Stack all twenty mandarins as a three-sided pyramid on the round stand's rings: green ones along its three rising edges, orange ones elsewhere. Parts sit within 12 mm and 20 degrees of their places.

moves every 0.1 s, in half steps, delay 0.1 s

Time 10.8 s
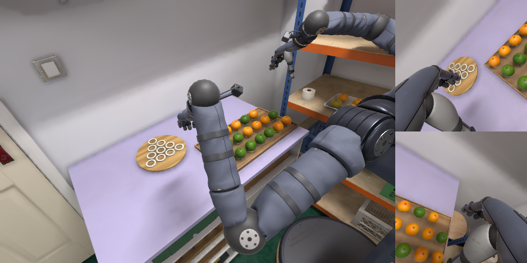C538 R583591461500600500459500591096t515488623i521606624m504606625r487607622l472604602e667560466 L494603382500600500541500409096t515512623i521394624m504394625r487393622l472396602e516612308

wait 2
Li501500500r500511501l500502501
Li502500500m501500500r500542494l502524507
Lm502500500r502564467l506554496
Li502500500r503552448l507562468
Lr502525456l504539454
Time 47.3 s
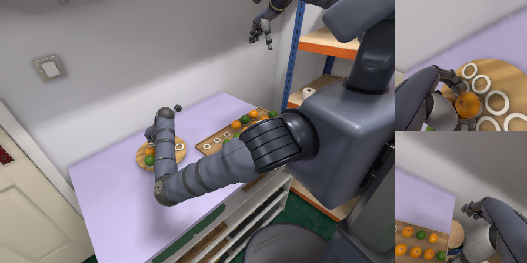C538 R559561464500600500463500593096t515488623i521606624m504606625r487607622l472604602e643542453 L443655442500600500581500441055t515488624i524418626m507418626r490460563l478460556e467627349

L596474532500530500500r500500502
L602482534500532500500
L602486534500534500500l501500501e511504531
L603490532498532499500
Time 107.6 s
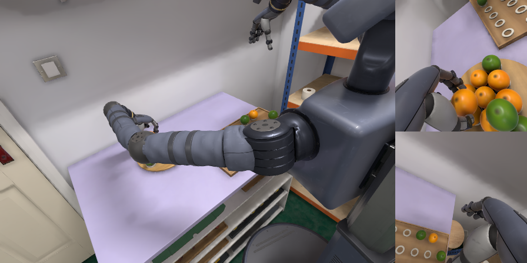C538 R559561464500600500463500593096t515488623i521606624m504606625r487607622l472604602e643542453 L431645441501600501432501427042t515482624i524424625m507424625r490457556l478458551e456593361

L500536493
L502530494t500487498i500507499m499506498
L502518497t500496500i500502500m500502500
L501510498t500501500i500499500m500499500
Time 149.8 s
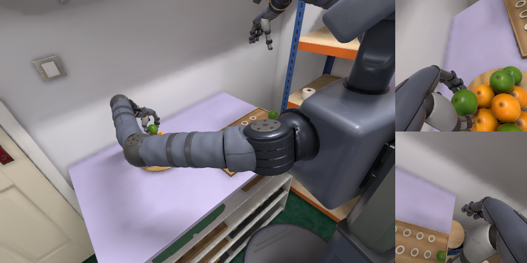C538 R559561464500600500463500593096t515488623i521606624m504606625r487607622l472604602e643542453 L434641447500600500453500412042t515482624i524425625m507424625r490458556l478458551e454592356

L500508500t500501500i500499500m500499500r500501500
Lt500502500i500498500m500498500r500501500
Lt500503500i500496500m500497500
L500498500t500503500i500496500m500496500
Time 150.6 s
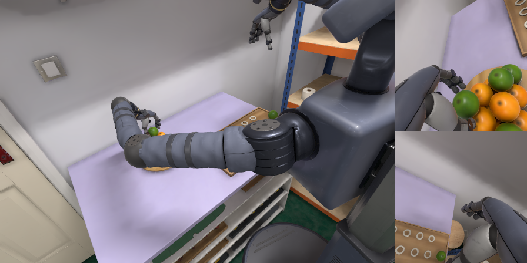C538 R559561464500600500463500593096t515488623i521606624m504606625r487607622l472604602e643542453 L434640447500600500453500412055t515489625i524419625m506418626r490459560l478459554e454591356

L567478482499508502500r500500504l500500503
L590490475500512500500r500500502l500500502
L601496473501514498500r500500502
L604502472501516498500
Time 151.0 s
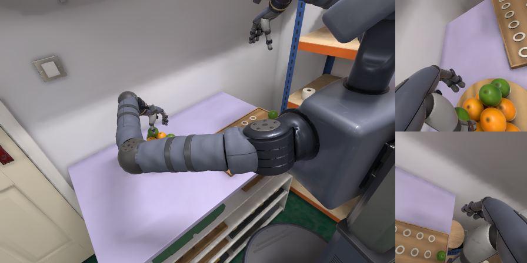C538 R559561464500600500463500593096t515488623i521606624m504606625r487607622l472604602e643542453 L449636443499600500447500415061t515491625i524415625m506416626r490459565l478460558e452590346

L607506472498516499500l501500501e496492469
L607510472498514499500
L606510474501514498500
L605514471501516498500l500501501
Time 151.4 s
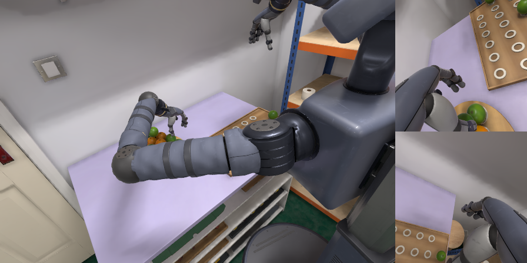C538 R559561464500600500463500593096t515488623i521606624m504606625r487607622l472604602e643542453 L469637437499600500439499421061t515491625i524415625m506415626r490459566l479460559e451589341

L605514471498516499500
L604518472498516499500
L605518475500514500500
L604520472500514500500
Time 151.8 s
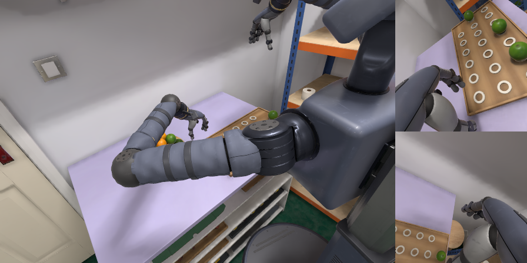C538 R559561464500600500463500593096t515488623i521606624m504606625r487607622l472604602e643542453 L494641431499600500430500429061t515491625i524415625m506415626r490459566l479461560e452591341

L604520472499516497500
L602524471499516497500e505514529
L601526473500514500500e506516535
L595528476500514500500e508522539
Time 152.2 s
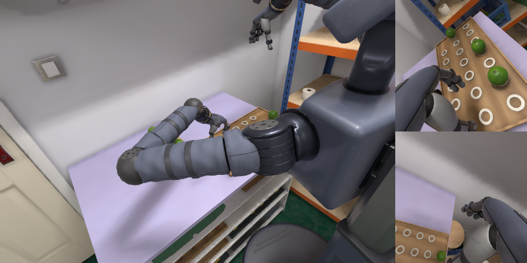C538 R559561464500600500463500593096t515488623i521606624m504606625r487607622l472604602e643542453 L514645425500600500423500436061t515491625i524415625m506415626r490459566l478461560e452594345

L584532478500516500500
L560532485500514500500
L538528489501510498500
L519518493501506498500
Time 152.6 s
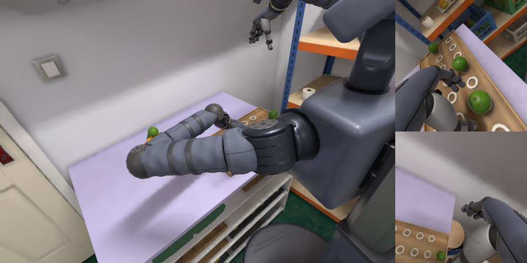C538 R559561464500600500463500593096t515488623i521606624m504606625r487607622l472604602e643542453 L532652421499600500416499445061t515491625i524415625m506415626r490459566l479461560e455600354

hold
hold
hold
L498522499498500499500t500498500i499501500m500502500
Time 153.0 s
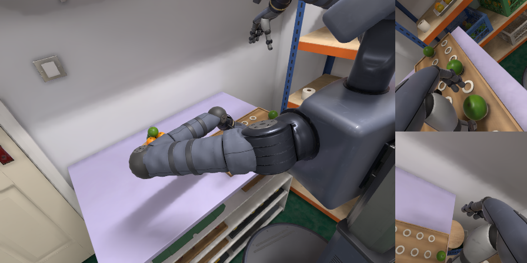C538 R559561464500600500463500593096t515488623i521606624m504606625r487607622l472604602e643542453 L534654420500600501415500447061t515491625i524415625m506415626r490459566l479461560e455600354

L497542498t500494500i499504500m500504499r500500499l500499499
L498548499t500499500i500501500m500501500r500500501l501500500
L500540500t500494500i500504500m500503500r500500499l501500499
L500526500t500498500m500503500r500500501l500500501
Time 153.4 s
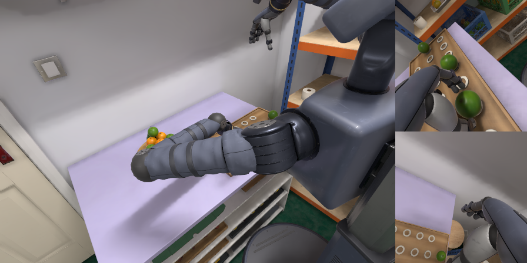C538 R559561464500600500463500593096t515488623i521606624m504606625r487607622l472604602e643542453 L533663420500600500415500447055t515488625i524418625m506418625r490460566l479461559e456604353

L500512500t500490500i500512500m500512500
L500504500t500493500i500509500m500508500
Lt500494499i500502499m500502499r500500499l500500499
Lt501487498i499503499m500503498r500500497l501500497
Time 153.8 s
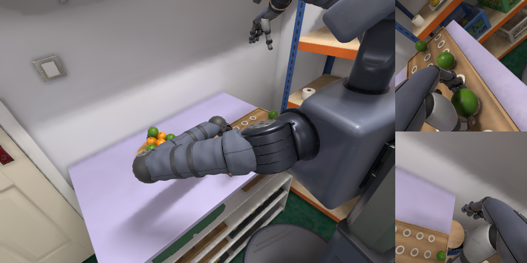C538 R559561464500600500463500593096t515488623i521606624m504606625r487607622l472604602e643542453 L534664420500600500415500447046t515484625i524424626m506424626r490459566l478461560e457605353

L498496499t501483497i499505499m500505498
L497480501i499507499m500507498r500500497l501499497
L493464503t501483497i499510499m500510498r500500497l501499497
L471456505
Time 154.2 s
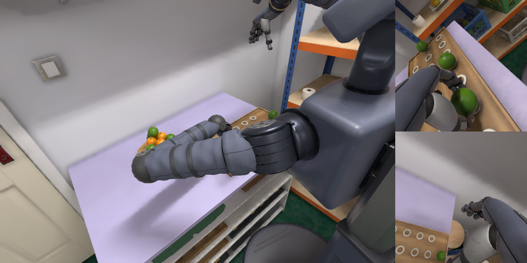C538 R559561464500600500463500593096t515488623i521606624m504606625r487607622l472604602e643542453 L533662420500600500415500447043t515481624i524423625m506423625r490460563l479460556e456604353

L443456506r500500497l500500498
L420458510r500500497l500500498
L407460511
L400464514r500499497l500499498
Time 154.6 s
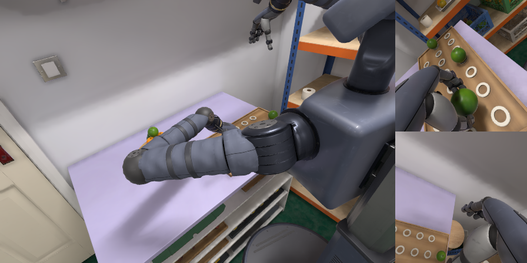C538 R559561464500600500463500593096t515488623i521606624m504606625r487607622l472604602e643542453 L517652422500600500415500447042t515482624i523424625m506424625r490460559l479460553e453596345

L400466514
L400470514e495476478
L399472513r500499499l500499499e497480483
L399472513e498486489
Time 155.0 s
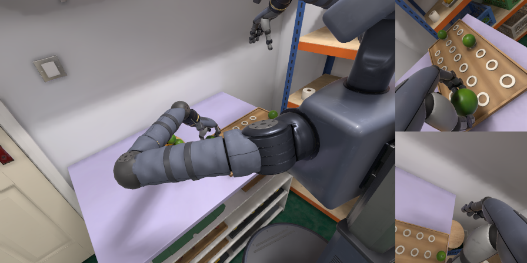C538 R559561464500600500463500593096t515488623i521606624m504606625r487607622l472604602e643542453 L498646425500600500415500447042t515482624i523424625m506424625r490459557l478459552e452592340

L399474513e498486496
L399476513r499499499e498488506
L399476513
L399476513
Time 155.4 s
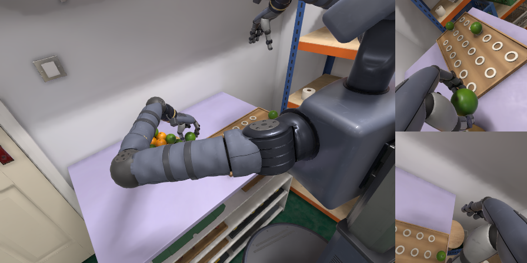C538 R559561464500600500463500593096t515488623i521606624m504606625r487607622l472604602e643542453 L474640428501600500415500447042t515482624i523424625m506424625r490458556l478458551e451589339

L399478513
L397480514499500502500
L397482514
L404484511
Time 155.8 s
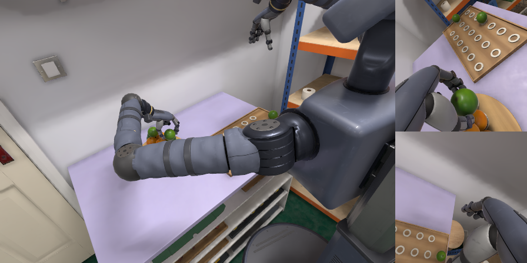C538 R559561464500600500463500593096t515488623i521606624m504606625r487607622l472604602e643542453 L451635430501600500415501447042t515482624i523424625m506424625r490457556l478458551e452589346

L414490511
L434496509
L453502505
L476502504
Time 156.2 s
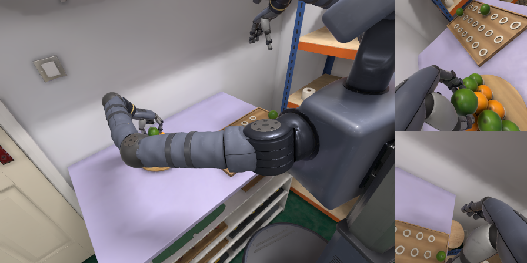C538 R559561464500600500463500593096t515488623i521606624m504606625r487607622l472604602e643542453 L438634432501600500415501447042t515482624i523424625m506424625r490457556l478458551e453589354

hold
L500500500
hold
L500502500
L499520502
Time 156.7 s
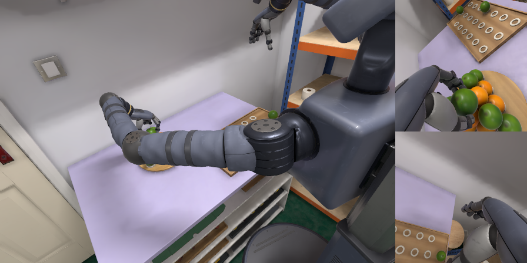C538 R559561464500600500463500593096t515488623i521606624m504606625r487607622l472604602e643542453 L435635432500600500415500447042t515482624i523424625m506424625r490457556l478458551e454589357

L497536505
L497538505
L498530506t500487498i500506499m500506499e504502505
L501520503t500496500i500502500m500502500e502498501
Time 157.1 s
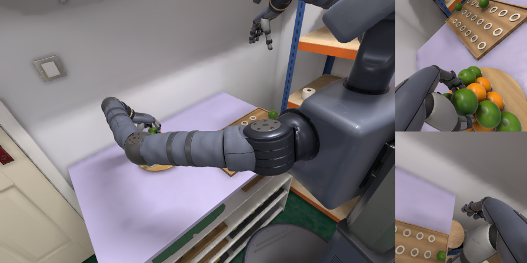C538 R559561464500600500463500593096t515488623i521606624m504606625r487607622l472604602e643542453 L435641433500600499415500447042t515482624i523424625m506424625r490457556l478458551e455591359

L499508502t500501500i500499500m500499500e503502499
Lt500502500i500498500m500498500
Lt500503500i500497500m500497500
L500496500t500504500i500496500m500496500
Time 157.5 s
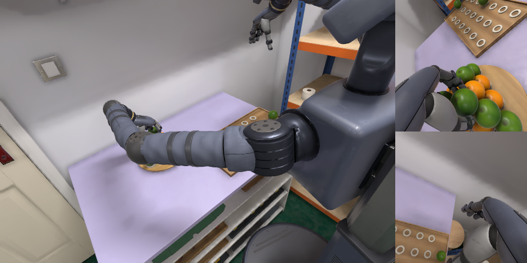C538 R559561464500600500463500593096t515488623i521606624m504606625r487607622l472604602e643543453 L435643434500600500415500447047t515484625i524422625m506422625r490457556l478458551e455591359

L501490498t500504500i500496500m500496500r500500503l501502503
L503476499r500501504l500501502
L507464500t500503500i500497500m500497500r500502507l501502505
L532458502t500503500i500497500m500497500r500501504l500501503
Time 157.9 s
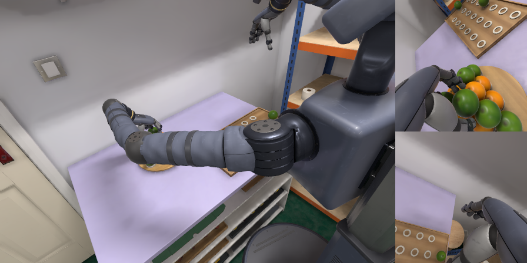C538 R559561464500600500463500593096t515488623i521606624m504606625r487607622l472604602e643543453 L435640434500600500415500447055t515488625i524418625m506418625r490458559l478459553e454590358

L560458503r500499504
L586468504r500500502l500500502
L604480506r500500502
L611494506e496498466
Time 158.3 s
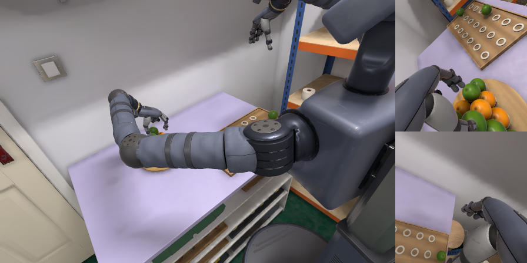C538 R559561464500600500463500593096t515488623i521606624m504606625r487607622l472604602e643543453 L449632434499600499415499447060t515491625i524415625m507415625r490459564l478460557e452589351

L611500506r500500501l501500502e497498479
L611504506r500501501e499500487
L611508506e500504500
L610510507r500501501e501504506
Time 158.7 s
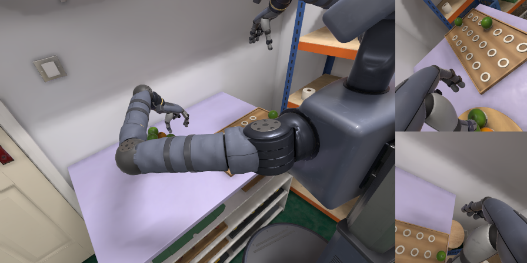C538 R559561464500600500463500593096t515488623i521606624m504606625r487607622l472604602e643542453 L473632436499600499415499447061t515491625i524415625m507415625r490459565l479461559e452589348

L610512507
L611514506
L609518505
L608518506
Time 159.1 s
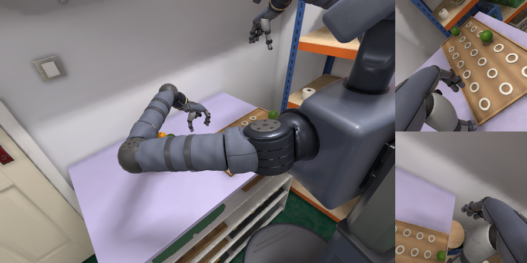C538 R559561464500600500463500593096t515488623i521606624m504606625r487607622l472604602e643542453 L494635437500600499415499447061t515491625i524415625m507415625r490460566l479461559e453590351

L608518506
L608520506e514512548
L609522505e519510555
L608524506
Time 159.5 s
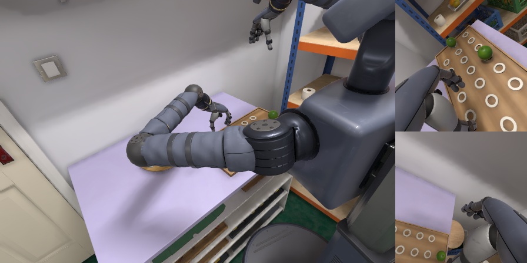C538 R559561464500600500463500593096t515488623i521606624m504606625r487607622l472604602e643542453 L520640438500600499415499447061t515491625i524415625m507415625r490460566l479461559e456594363

L608526506
L607528505
L605530504
L598532504
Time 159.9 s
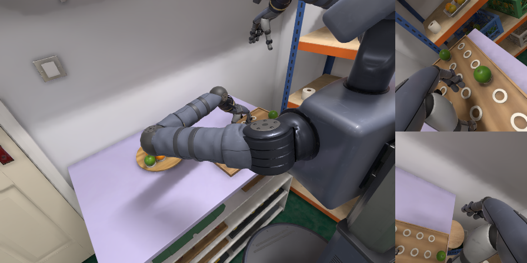C538 R559561464500600500463500593096t515488623i521606624m504606625r487607622l472604602e643542453 L543645440500600499415499447061t515491625i524415625m507415625r490460566l479461559e464599377

L585534505
L562534504e534520539
L539530502
L519516500
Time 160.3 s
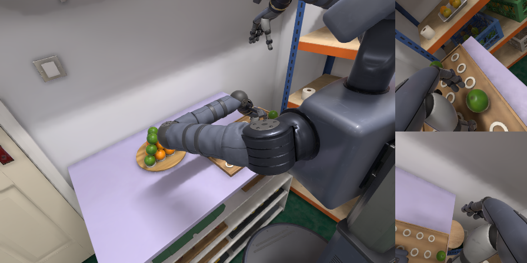C538 R559561464500600500463500593096t515488623i521606624m504606625r487607622l472604602e643542453 L559653441500600499415499447061t515491625i524415625m507415625r490460566l479461559e472604386

L506506499
hold
hold
L501520498
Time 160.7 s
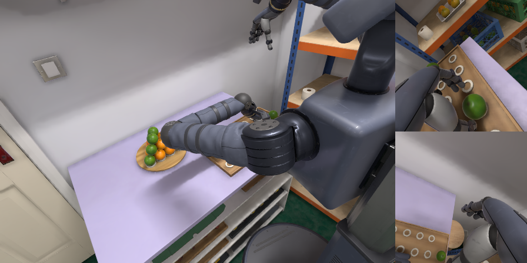C538 R559561464500600500463500593096t515488623i521606624m504606625r487607622l472604602e643542453 L561654440500600500415500447061t515491625i524415625m507415625r490460566l479461559e472604387

L501540498502500501500t500496500i500503500m500503500r500500499
L500546500t500498500i500502500m500502500r500499500
L500538500t500496500i500502500m500502500r500500499
L500524500i500503500m500503500r500500501
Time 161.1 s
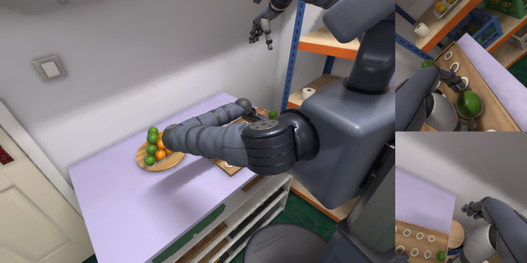C538 R559561464500600500463500593096t515488623i521606624m504606625r487607622l472604602e643542453 L561662441500600500415500447056t515489625i524417625m506417625r490460566l479461559e473609386

L500512500t500490500i500511500m500511500
L500504500t500489500i500512500m500512500
Lt500493500i500507500m500507500
Lt501495499i499501499m500500499r500500499
